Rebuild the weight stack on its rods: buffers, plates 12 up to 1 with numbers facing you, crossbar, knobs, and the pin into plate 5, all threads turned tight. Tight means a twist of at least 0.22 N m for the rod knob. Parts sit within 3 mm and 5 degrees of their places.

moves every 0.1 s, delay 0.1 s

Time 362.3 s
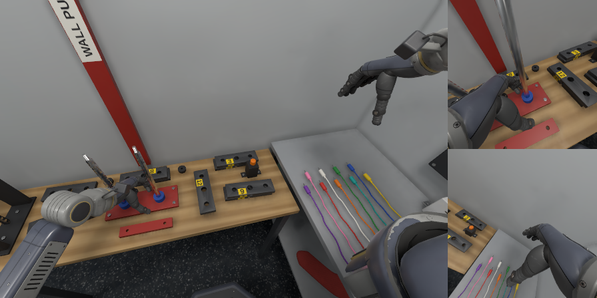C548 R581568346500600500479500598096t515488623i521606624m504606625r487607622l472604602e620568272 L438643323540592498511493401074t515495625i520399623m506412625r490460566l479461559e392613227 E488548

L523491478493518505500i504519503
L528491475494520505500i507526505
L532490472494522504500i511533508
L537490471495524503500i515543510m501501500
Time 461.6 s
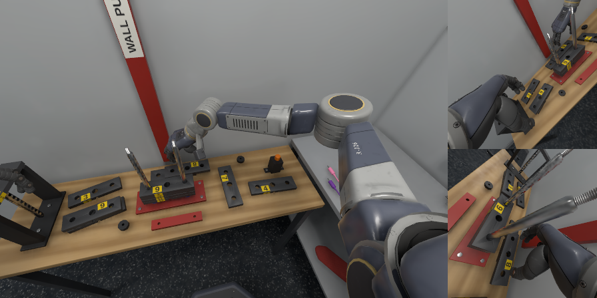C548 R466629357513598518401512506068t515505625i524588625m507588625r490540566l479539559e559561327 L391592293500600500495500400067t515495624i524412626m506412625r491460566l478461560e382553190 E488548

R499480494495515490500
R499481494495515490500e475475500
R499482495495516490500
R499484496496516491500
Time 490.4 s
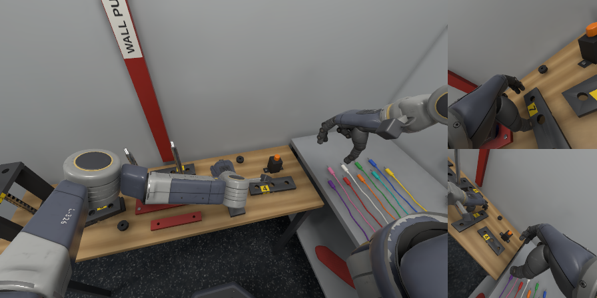C548 R571592332499600500454500589063t516507625i524586626m506586626r490540566l478539559e622564246 L501649347496598520519520404068t515495624i524411625m507412626r490460566l478461560e435580302 E488548

L472473469498502500500e465485495
L472472467498503500500e465483493
L472471467497503499500e465483490
L470472468497502500500e465482488
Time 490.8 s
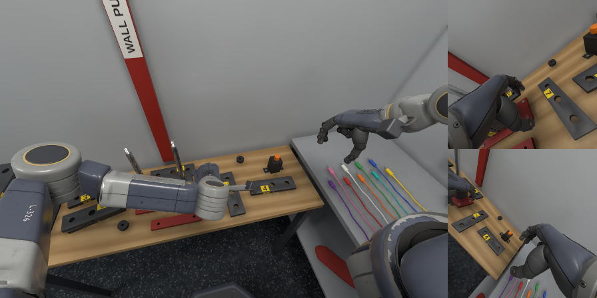C548 R571592332499600500454500589063t516507625i524586626m506586626r490540566l478539559e622565246 L488636331498599517515517403068t515495624i524411625m507412626r490460566l478461560e416571299 E488548

L467473470498502500500e463482484
L464475473498503500500e458481478
L460477477497503500500e454480470
Re500499502 L456479480497503500500e453477462
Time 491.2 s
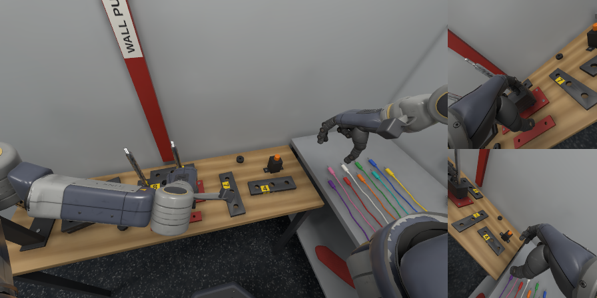C548 R572592333499600500454500589063t516507625i524586626m506586626r490540566l478539559e622565246 L472625320498599514511514402068t515495624i524411625m507412626r490460566l478461560e398563289 E488548

L455480483497502500500e453475453
L455481484498502500500e456475444
L455481484498503500500e460476433
L454481484498503500500e467476424
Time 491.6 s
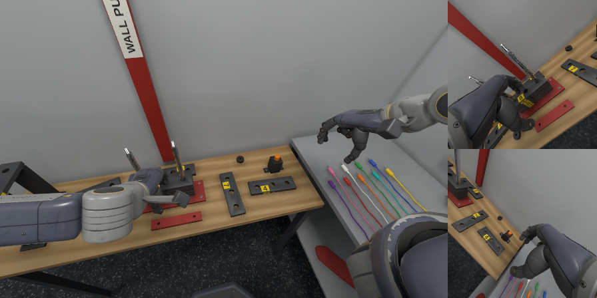C548 R572592333499600500454500589063t516507625i524586626m506586626r490540566l478539559e623565246 L454617313499599511507511401068t515495624i524411625m507412626r490460566l478461560e383555272 E488548

L454481485498502499500e477477418
L454481485498502499500e485492414
L454481485498503500500e495497415
L454481485498503500500
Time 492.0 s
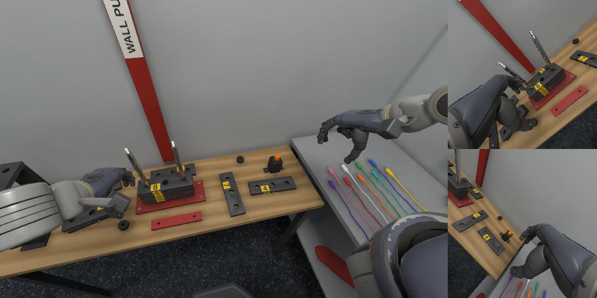C548 R572592333499600500454500589063t516507625i524586626m506586626r490540566l478539559e623565247 L434609307500600507503507400068t515495624i524411625m507412626r490460566l478461560e372547236 E488548

L454481485498502500500
L454481484498502500500
L454481484498503500500
L455481484498503500500
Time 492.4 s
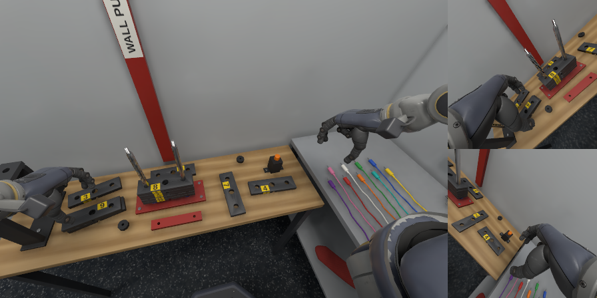C548 R572592333499600500454500589063t516507625i524586626m506586626r490540566l478539559e623565247 L414600301499600504500504400068t515495624i524411625m507412626r490460566l478461560e377544205 E488548

L457482485498503500500e512511473
L460484486498503500500e509508482
L469488489498503500500e504510490
L480492492e500514498
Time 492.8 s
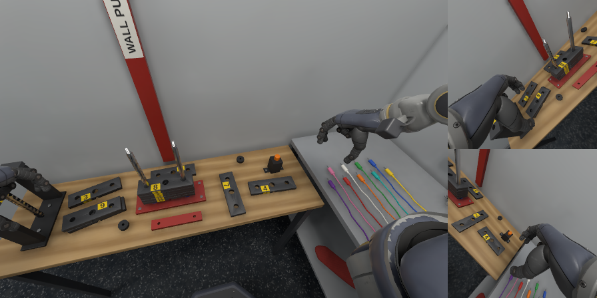C548 R572592333500600500454500589063t516507625i524586626m506586626r490540566l478539559e623565247 L394593294500600501495501400068t515495624i524411625m507412626r490460566l478461560e383550191 E488548

L490496496e499510500
Le500501501
hold
hold
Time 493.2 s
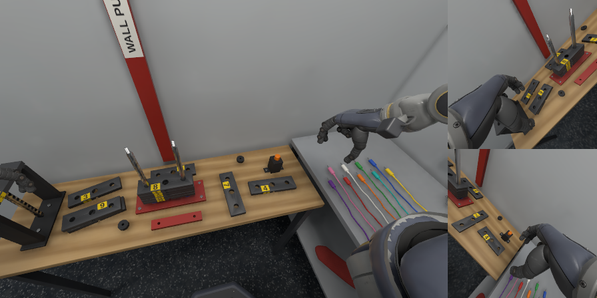C548 R572591333500600500454500589063t516507625i524586626m506586626r490540566l478539559e623564247 L391591293500600501495501400068t515495624i524411625m507412626r490460566l478461560e382552190 E488548

hold
hold
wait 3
R500498499e500497499 L501498499e499500502
R500492499e500491499 L501492499e499494501
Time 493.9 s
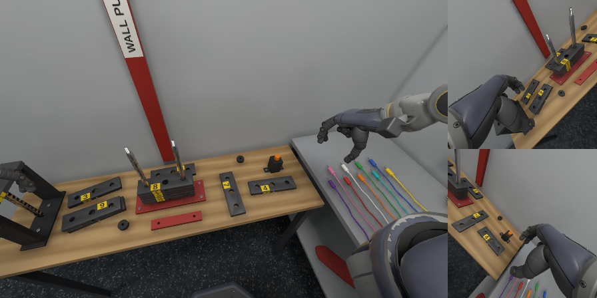C548 R572591333500600500454500589063t516507625i524586626m506586626r490540566l478539559e623564247 L391591293500600501495501400068t515495624i524411625m507412626r490460566l478461560e382552190 E488548

R500484499e500485499 L500484499500500500500e500484501
R500478499e500480500 L500478499e500479501
R501473499e500476501 L500473499e500477501
R501476499e500478500 L500476499e500479501
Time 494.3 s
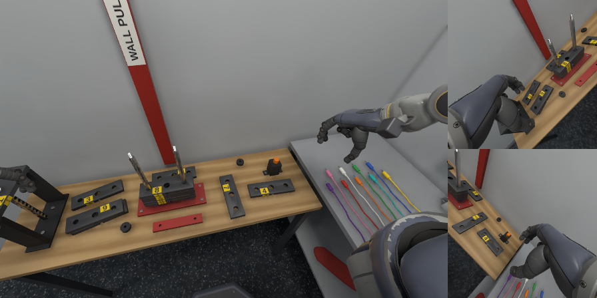C548 R572591333500600500454500589063t516507625i524586626m506586626r490540566l478539559e623564247 L392591293500600500495500400068t515495624i524411625m507412626r490460566l478461560e382552191 E488548

R500481499e500482500 L500481499e500481500
R500481499e500482500 L500481499e500481500
R500480499e500481500 L500480498e500481500
R500479498e500480499 L500480498e500480500
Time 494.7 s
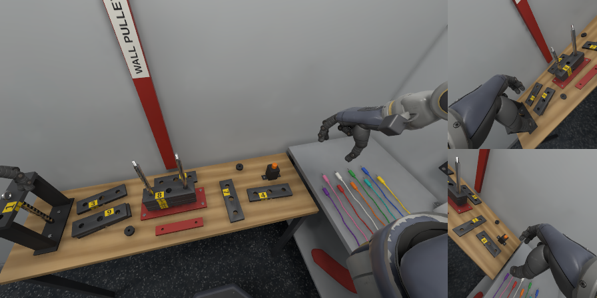C548 R572590333500600500454500589063t516507625i524586626m506586626r490540566l478539559e623563247 L391590293500600500495500400068t515495624i524411625m507412626r490460566l478461560e382551191 E488548

R500483498e500481498 L500483499e500480500
R500491499e500487498 L501490499e500486500
R500497499 L501497499
hold
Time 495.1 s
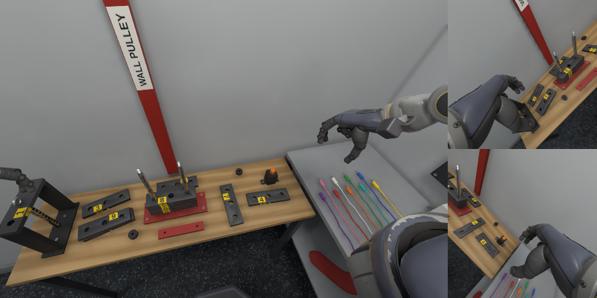C548 R572592333500600500454500589063t516507625i524586626m506586626r490540566l478539559e623565247 L392592293500600500495500400068t515495624i524411625m507412626r490460566l478461560e382553191 E488548

hold
hold
hold
L509505500500503500500
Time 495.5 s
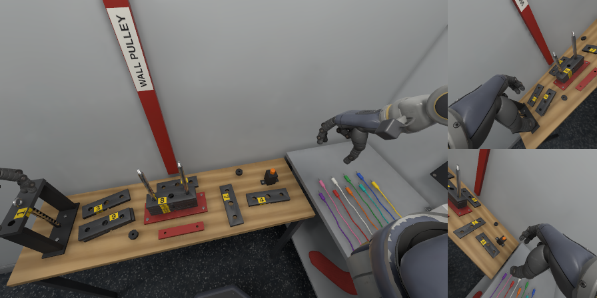C548 R572592333500600500454500589063t516507625i524586626m506586626r490540566l478539559e623565247 L392592293500600500495500400068t515495624i524411625m507412626r490460566l478461560e382553191 E488548

L519512502500505501500
L529520504501508501500
L538526504501511501500e494507510
L543528505501513501500
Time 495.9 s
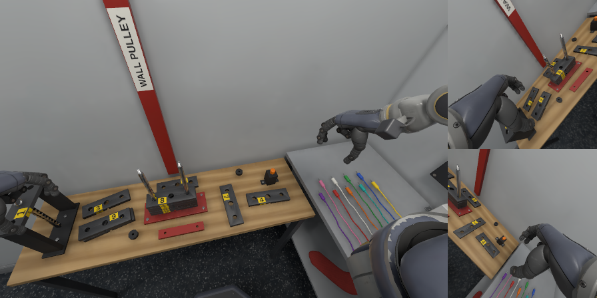C548 R572592333500600500454500589063t516507625i524586626m506586626r490540566l478539559e623565247 L401599295499600501485501401068t515495624i524411625m507412626r490460566l478461560e381555193 E488548

L544529505501513502500
L544530506501512501500
L543530506501513501500
Re500500499 L543529506501513501500e487512539
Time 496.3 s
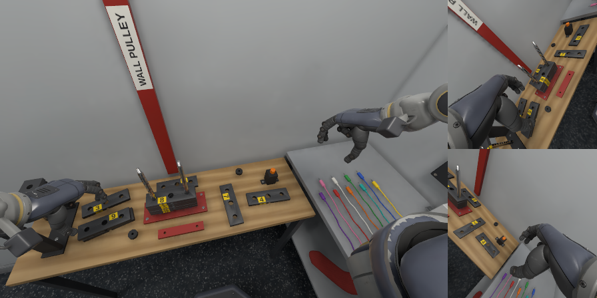C548 R572591333500600500454500589063t516507625i524586626m506586626r490540566l478539559e623564247 L421612298497600502466501406068t515495624i524411625m507412626r490460566l478461560e376558202 E488548

L543529507501513501500
L543530509501513501500
L543530511502513501500
L541529513502513502500
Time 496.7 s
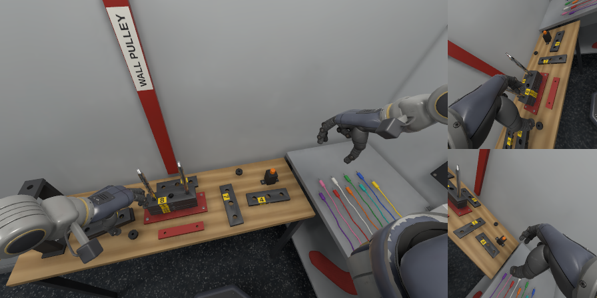C548 R572592333500600500454500589063t516507625i524586626m506586626r490540566l478539559e623565247 L440626302496600504447502415068t515495624i524411625m507412626r490460566l478461560e371567222 E488548

L541529514502512502500
L541529516501512501500
L540528517501513500500
L539528519502513500500e519519545
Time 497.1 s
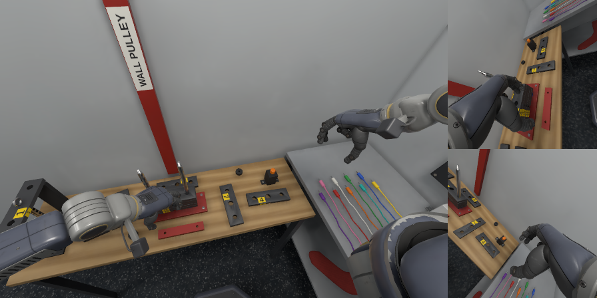C548 R572592333500600500454500589063t516507625i524586626m506586626r490540566l478539559e623565247 L459639309495600507432502427068t515495624i524411625m507412626r490460566l478461560e374581245 E488548

L538528520503513501500e523515544
L537528522502513501500
L536528524502513500500
L536527526502513500500
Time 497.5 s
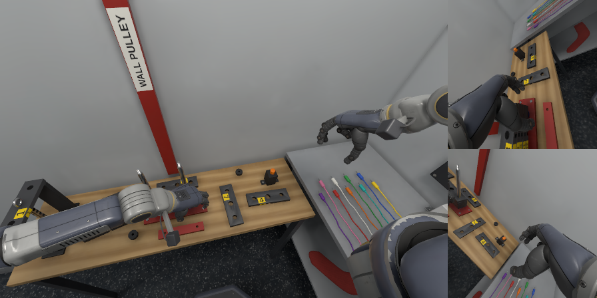C548 R572592333500600500454500589063t516507625i524586626m506586626r490540566l478539559e622565246 L478654320495599510417502445068t515495624i524411625m507412626r490460566l478461560e388590270 E488548

L536526526503512500500
L535526526503512499500
L535527526502513499500e540498536
L534526527502512500500e542497533
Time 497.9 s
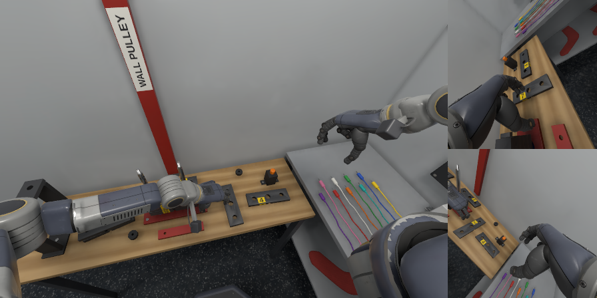C548 R572592332500600500454500589063t516507625i524586626m506586626r490540566l478539559e622565246 L493665330497599513408502460068t515495624i524411625m507412626r490460566l478461560e399592282 E488548

L532523525503511500500e542504524
L525517519502509499500e533508513
L516511513502506499500
L506504507
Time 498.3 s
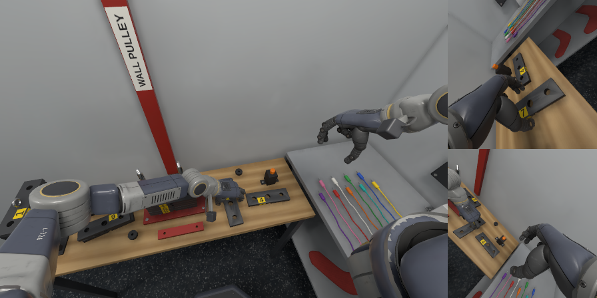C548 R571592332499600500454500589063t516507625i524586626m506586626r490540566l478539559e622565246 L506676340499599516403502476068t515495624i524411625m507412626r490460566l478461560e419593293 E488548

hold
L499498500
hold
hold
hold
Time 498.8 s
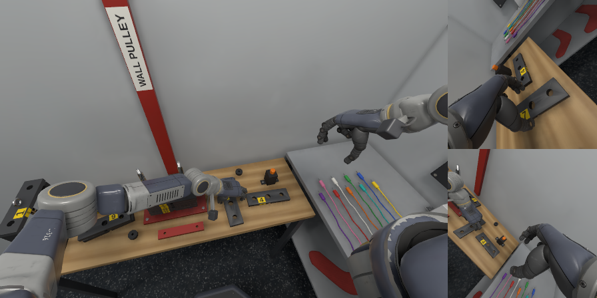C548 R571592332500600500454500589063t516507625i524586626m506586626r490540566l478539559e622565246 L507676340499599516403503476068t515495624i524411625m507412626r490460566l478461560e420594293 E488548

hold
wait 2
L499499499
L498498500
hold
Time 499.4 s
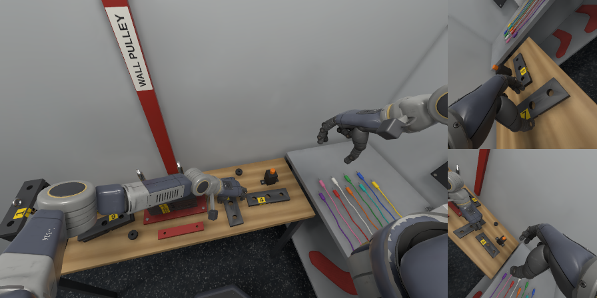C548 R571592332499600500454500589063t516507625i524586626m506586626r490540566l478539559e622565246 L506676341499599516403503476068t515495624i524411625m507412626r490460566l478461560e420594293 E488548

hold
hold
L499505498
L499511498
L499513498
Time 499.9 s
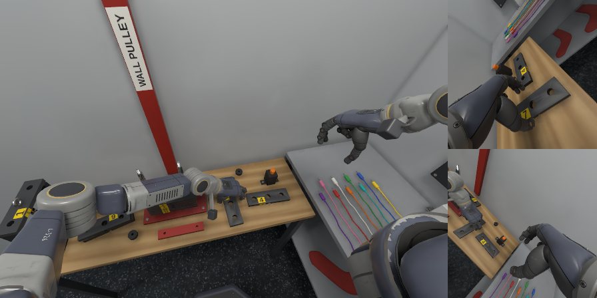C548 R571592332499600500454500589063t516507625i524586626m506586626r490540566l478539559e622565246 L506677340499599516403503476068t515495624i524411625m507412626r490460566l478461560e420595292 E488548

L499513499
L499512499
L499510499
L500506499
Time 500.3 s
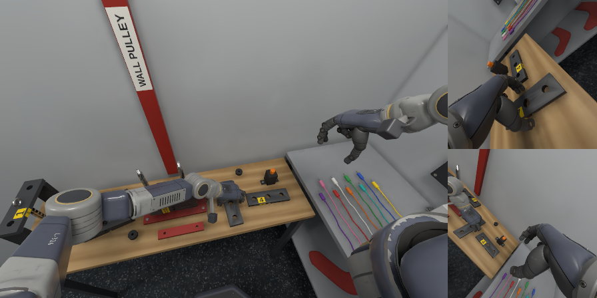C548 R571592332499600500454500589063t516507625i524586626m506586626r490540566l478539559e622565246 L506683340499599516403503476068t515495624i524411625m507412626r490460566l478461560e422599290 E488548

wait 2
Lt500499501
hold
Lt501498501
L499500498t501490500i500509500m500508500
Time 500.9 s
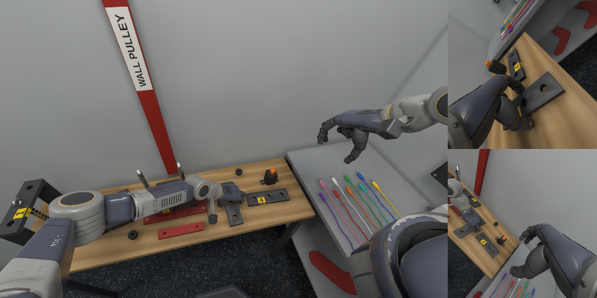C548 R571592332499600500454500589063t516507625i524586626m506586626r490540566l478539559e622565246 L506684341499599516403503476069t515496624i524411625m507412626r490460566l478461560e422600291 E488548

Lt500489500i500513501m500512500
Li500513501m500512500
Lt501490500i500499500m500500499
Lt501500500i499501499m500501499
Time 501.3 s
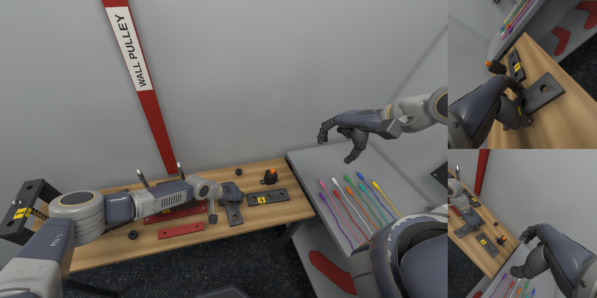C548 R571592332499600500454500589063t516507625i524586626m506586626r490540566l478539559e622565246 L506684341499599516403503476052t514488625i524421626m507420626r490460566l478461560e422600291 E488548

Lt501486498i499508498m499508498r500500499l501500499
Lt502473494i499517497m499517496r500500497l501500497
Lt504462490i498521496m499520494
L499497499r500500497l501500497
